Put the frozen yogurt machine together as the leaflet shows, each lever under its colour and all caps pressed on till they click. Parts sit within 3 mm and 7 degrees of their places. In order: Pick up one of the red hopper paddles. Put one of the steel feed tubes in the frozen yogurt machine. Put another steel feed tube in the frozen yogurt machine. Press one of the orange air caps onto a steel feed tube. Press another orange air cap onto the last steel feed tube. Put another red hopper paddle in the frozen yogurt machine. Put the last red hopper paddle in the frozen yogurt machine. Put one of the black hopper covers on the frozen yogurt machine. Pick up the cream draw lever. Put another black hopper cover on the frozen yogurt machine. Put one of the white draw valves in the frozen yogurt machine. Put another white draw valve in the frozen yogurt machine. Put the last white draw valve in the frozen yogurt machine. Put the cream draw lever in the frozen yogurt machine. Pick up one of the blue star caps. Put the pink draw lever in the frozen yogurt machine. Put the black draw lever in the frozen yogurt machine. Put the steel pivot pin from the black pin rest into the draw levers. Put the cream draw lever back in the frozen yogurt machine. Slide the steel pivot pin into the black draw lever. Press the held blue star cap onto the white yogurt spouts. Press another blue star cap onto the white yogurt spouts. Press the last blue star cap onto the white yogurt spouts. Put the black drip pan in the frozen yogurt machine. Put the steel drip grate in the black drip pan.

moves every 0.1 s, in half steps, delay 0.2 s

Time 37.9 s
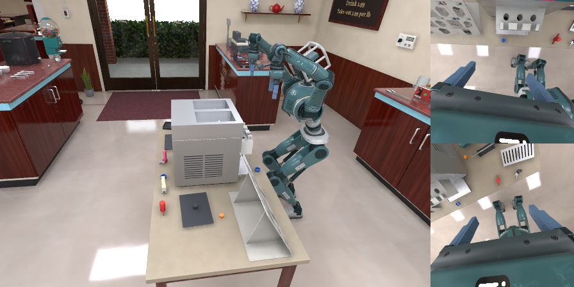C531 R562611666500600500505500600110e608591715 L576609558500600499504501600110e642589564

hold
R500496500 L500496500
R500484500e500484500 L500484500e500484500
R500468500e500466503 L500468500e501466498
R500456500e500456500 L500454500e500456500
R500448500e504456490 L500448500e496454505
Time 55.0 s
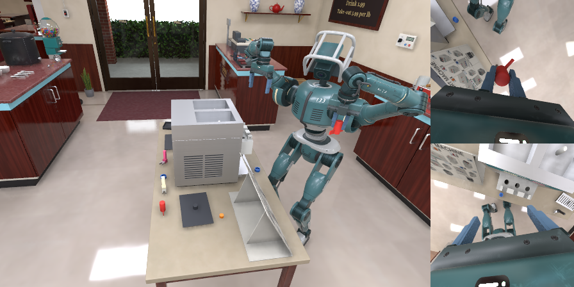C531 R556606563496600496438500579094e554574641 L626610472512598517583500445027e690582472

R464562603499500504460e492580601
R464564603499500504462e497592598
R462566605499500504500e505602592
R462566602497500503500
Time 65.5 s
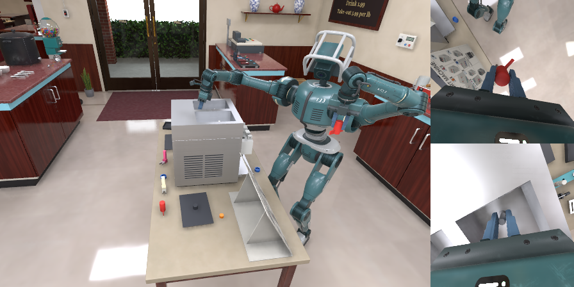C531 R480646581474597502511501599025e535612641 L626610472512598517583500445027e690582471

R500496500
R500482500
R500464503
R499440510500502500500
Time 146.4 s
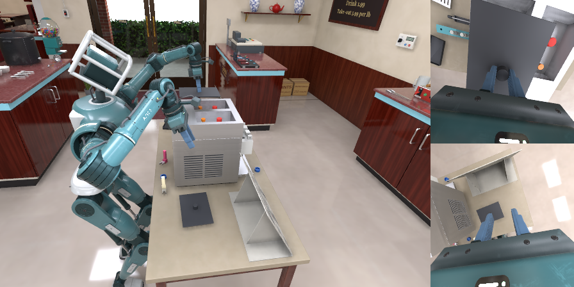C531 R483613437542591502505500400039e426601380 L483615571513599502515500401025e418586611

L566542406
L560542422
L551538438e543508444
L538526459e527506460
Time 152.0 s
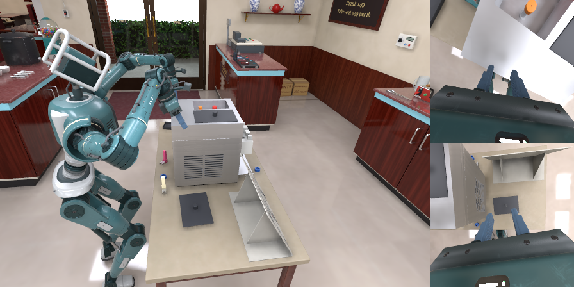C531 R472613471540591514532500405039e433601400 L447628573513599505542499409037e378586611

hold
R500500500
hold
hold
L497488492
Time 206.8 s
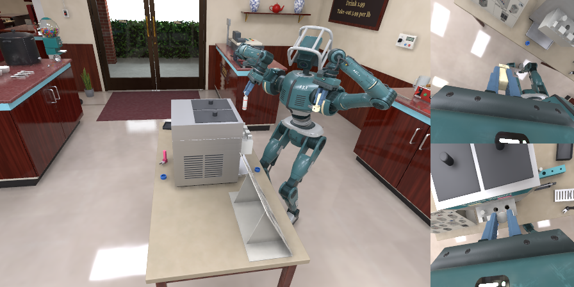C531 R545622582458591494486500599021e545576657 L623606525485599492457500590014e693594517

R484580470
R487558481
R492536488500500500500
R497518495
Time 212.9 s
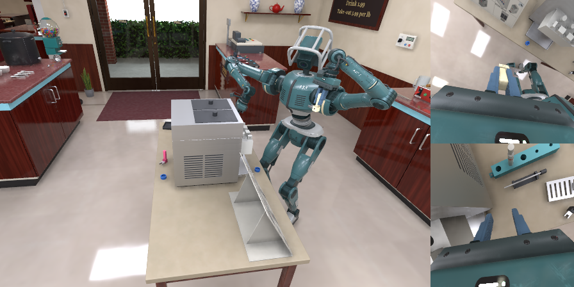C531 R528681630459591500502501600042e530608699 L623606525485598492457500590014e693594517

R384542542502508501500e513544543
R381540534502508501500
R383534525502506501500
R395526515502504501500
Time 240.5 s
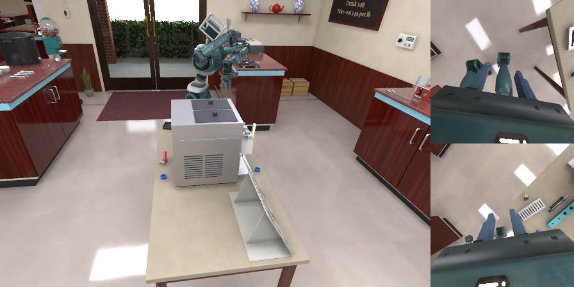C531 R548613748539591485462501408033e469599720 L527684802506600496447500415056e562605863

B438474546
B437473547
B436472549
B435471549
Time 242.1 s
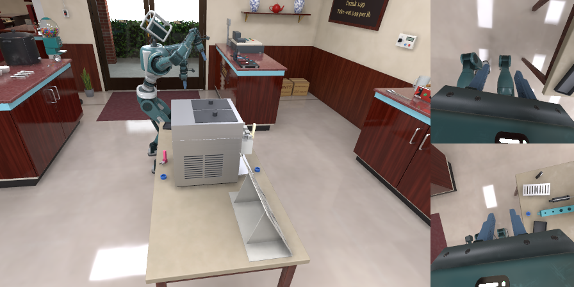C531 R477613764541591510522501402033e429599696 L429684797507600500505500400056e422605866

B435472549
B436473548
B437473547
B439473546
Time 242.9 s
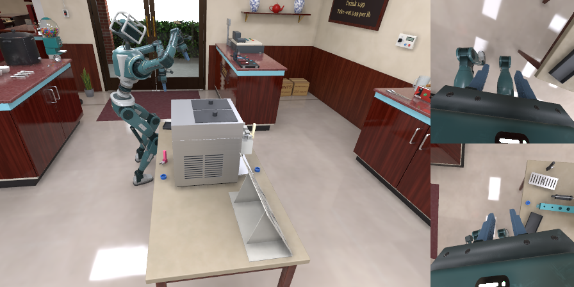C531 R443613756536591521549501413033e417599677 L388684773507600502534500406056e361605838

B449478538
B452479536
B454481535
B457483532
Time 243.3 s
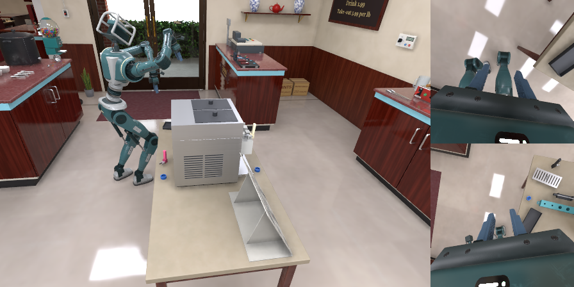C531 R430613750533591525559500419033e414599668 L373684760507600503545500411056e339605822

B460484530
B463484528
B465485526
B469487523
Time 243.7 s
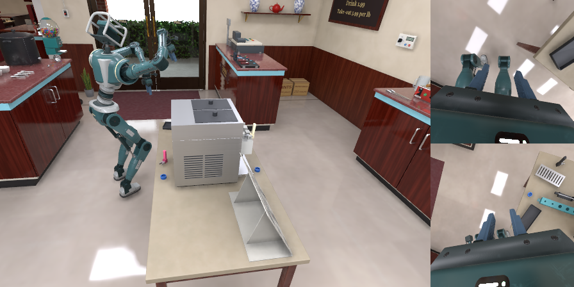C531 R420613744531591528567501426033e412599661 L362684749506600504553500415056e323605808

B472489521
B475490518
B478492516
B482493513
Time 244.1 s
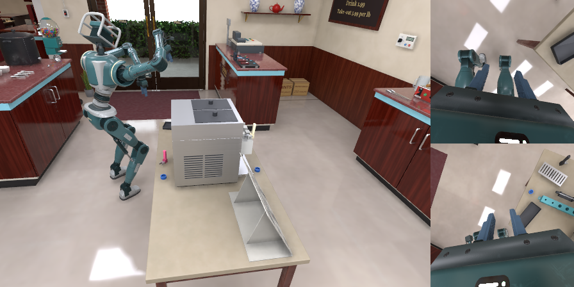C531 R413613739529591530572501430033e411599656 L355684740506600504559500419056e313605796

B486494511
B489496508
B492497506
hold
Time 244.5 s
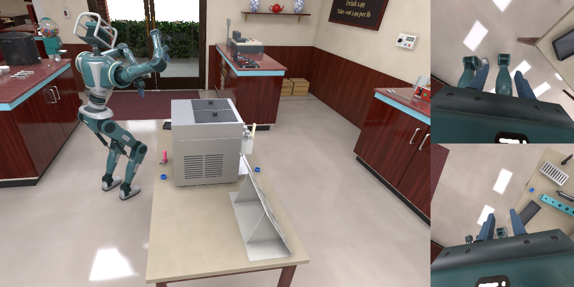C531 R410613736528591531574501433033e410599653 L352684734506600505562500422056e308605790

B497498502
B492495506
B484489513
B475483520
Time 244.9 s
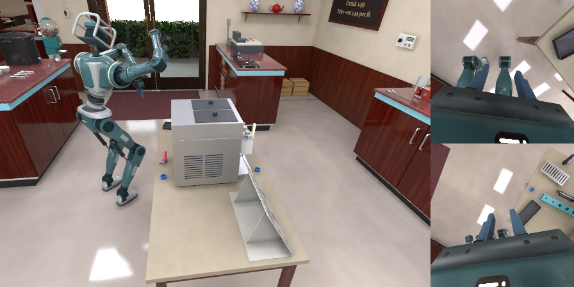C531 R409613735527591532575501434033e411599652 L351684733506600504563500422056e306605788

B468477526
B461473531
B456469535
B453466539
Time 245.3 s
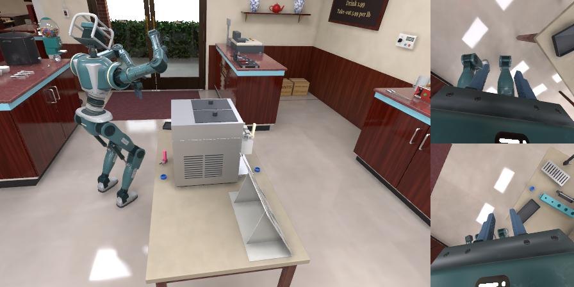C531 R406613729525591533579500439033e414599646 L348684723505600505568500427056e299605773

B450463541
B449462542
B449463542
B451464541
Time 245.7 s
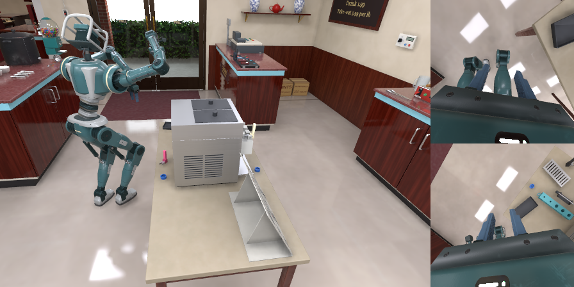C531 R402613717521591536586500449033e420599635 L346684704505600505576500435056e291605747

B453466538
B458470535
B463474530
B470478525
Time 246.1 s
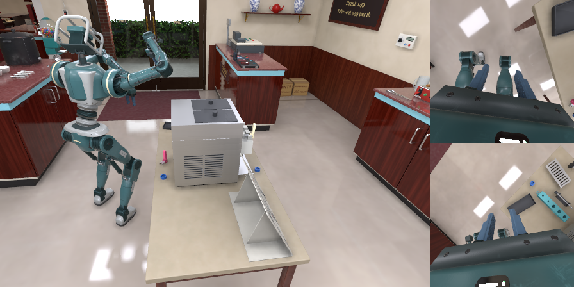C531 R400613704516591538592501460033e427599625 L345684684504600506584500445056e286605721

B476483519
B485490513
B493496506
B495497498
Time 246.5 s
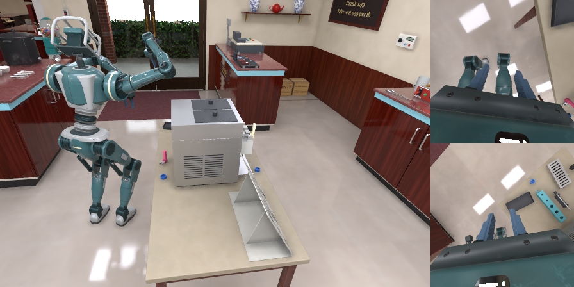C531 R399613696513591540594501466033e431599621 L346684673504600507587500451056e284605708

B490493491
B481488485
B471482478
B463477472
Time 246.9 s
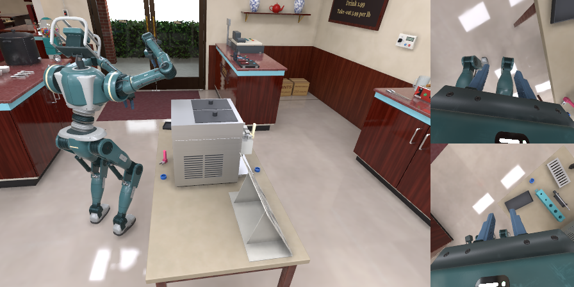C531 R401613692514591539594500465033e433599613 L348684669504600506587500450056e288605703

B457473467
B452471463
B448469460
B446467458
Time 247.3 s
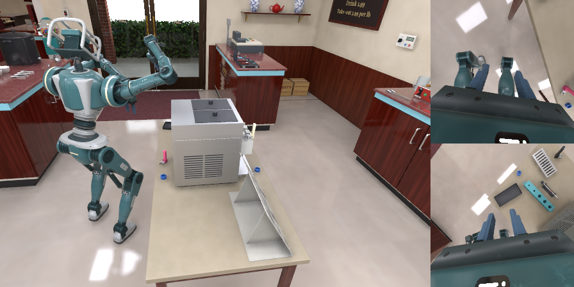C531 R413613664517591538590501457033e438599579 L358684645504600506582500442056e303605684

B445467457
B446467458
B448469460
B451471463
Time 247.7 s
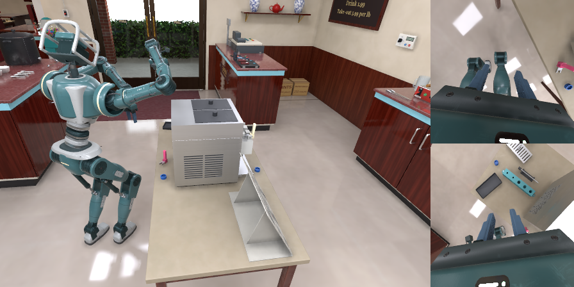C531 R426613621522591535584501446033e440599535 L369684610505600505574500432056e319605656

B456473466
B463477471
B470481476
B478486482
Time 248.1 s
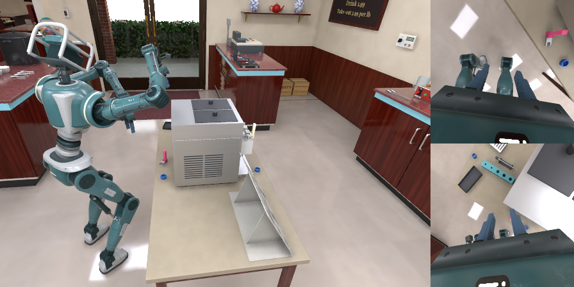C531 R432613584526591533578501437033e437599498 L375684579505600505566500425056e329605631

B487492489
hold
hold
hold
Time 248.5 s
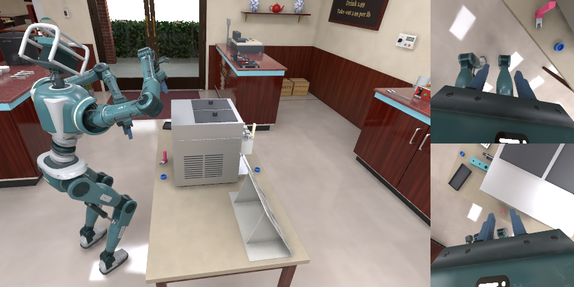C531 R434613568527591532575501433033e435599486 L376684566506600505562500422056e332605623

hold
hold
hold
hold
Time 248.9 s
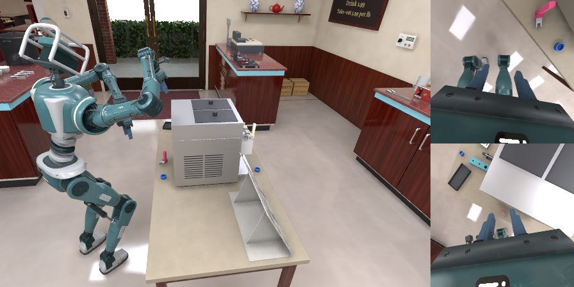C531 R434613569527591532575501433033e435599487 L376684567506600505562500422056e332605623

B500500499
B503498491
B507493478
B512488463
B515484451
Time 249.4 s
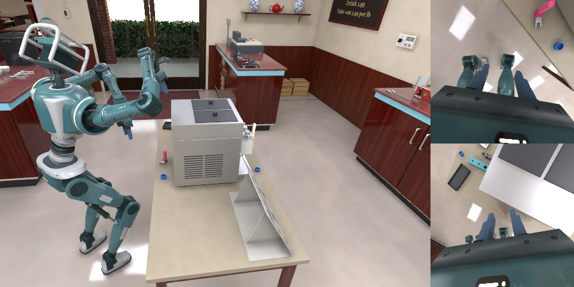C531 R435613567528591531573500432033e435599483 L377684566506600504561500421056e337605623

B518481440
B520479433
B522478429
B522478428
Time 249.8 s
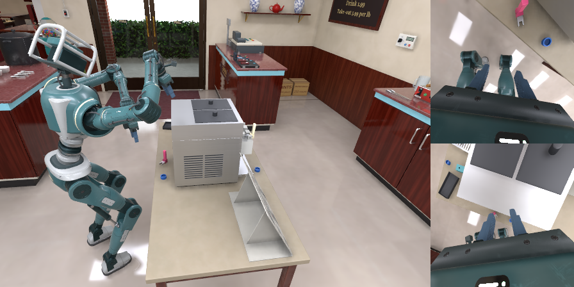C531 R449613548533591526562500421033e436599463 L392684556507600503547500412056e363605618

B521478430
B519480436
B516483445
B513486456
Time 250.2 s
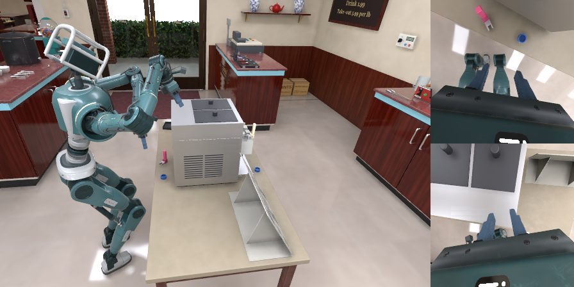C531 R463613519537591519543501410033e431599440 L409684540507600502527500404056e393605607

B510490469
B505495483
hold
hold
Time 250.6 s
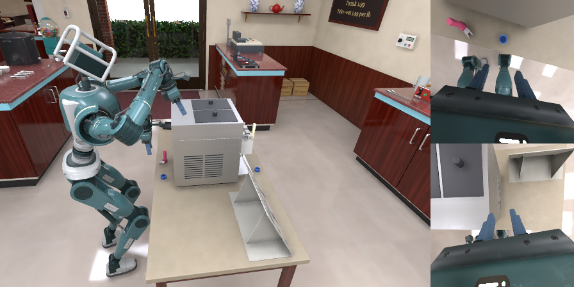C531 R468613501539591514532501405033e428599429 L417684529507600501515500401056e407605599

hold
hold
hold
hold
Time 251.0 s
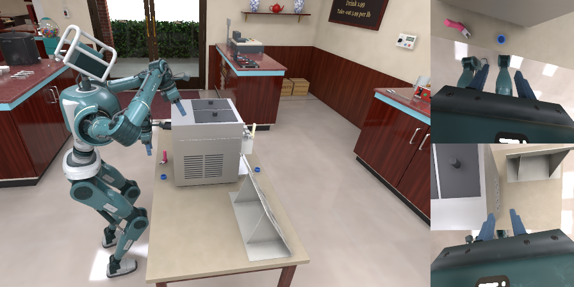C531 R467613502539591514532501405033e427599429 L416684529507600501515500401056e406605599

L507512504
L518528507
L526554512
L534578513
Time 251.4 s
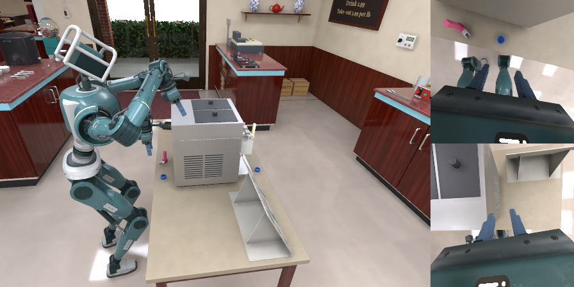C531 R467613501539591514532501405033e428599429 L417686529507600501515500401056e407607599

L537596516
L537600516e508556491
L532590515
Re500500500 L525572511e503556497
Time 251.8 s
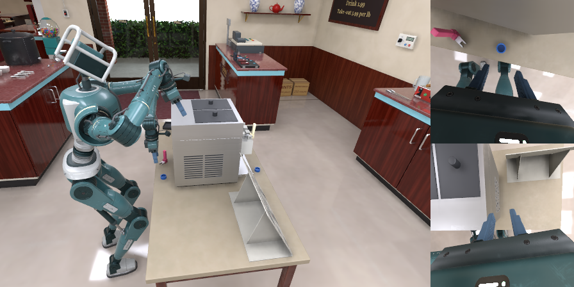C531 R467613501539591514532501405033e428599429 L425704532507600501515500401056e409619598

L518550507e499552504
L510530506e498536509
L505514504
hold
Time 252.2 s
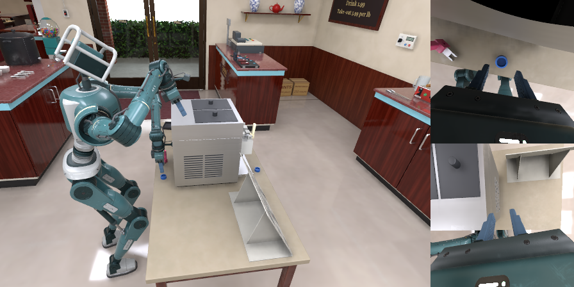C531 R468613501539591514532501405033e428599429 L430718534507600501515500401056e409630598

L501498498
hold
hold
hold
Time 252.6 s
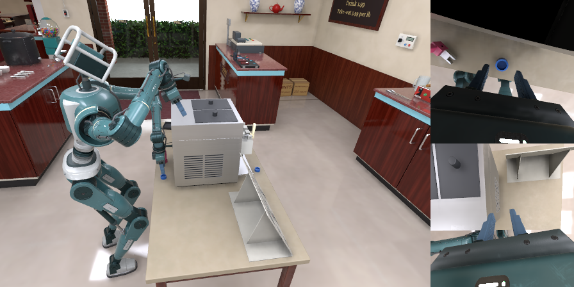C531 R467613501539591514532501405033e428599430 L430719534507600501515500401056e409630599

L500518500
L500538500502502501500e496538499
L500550500e493556499
L500552500e490560499
L500544500e489554501
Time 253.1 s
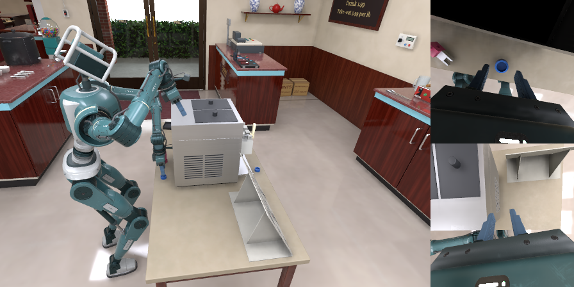C531 R467613501539591514532501405033e428599429 L430725534506600501515500401056e408637598

L500532500e490536502
L500518500
hold
L500500500
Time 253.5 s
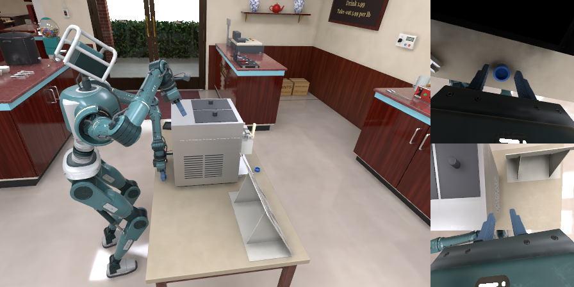C531 R467613501539591514532501405033e428599429 L430733534506600501515500401056e406646598

L500500500500500500460
L500500500500500500460
L500500500500500500460
L500500500500500500460
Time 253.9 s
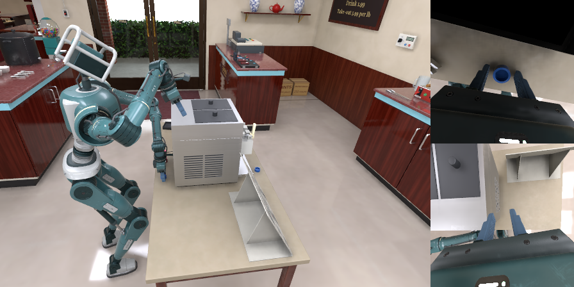C531 R467613501539591514532501405033e428599429 L430733534507600501515500401045e406646598

hold
hold
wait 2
L499486502
L496468507
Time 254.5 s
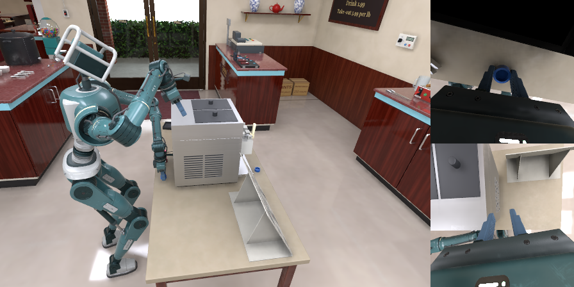C531 R467613501539591514532501405033e428599429 L430733534506600501515500401034e406646598

L489446528
L481428550
L475416563e491432577
L473410571
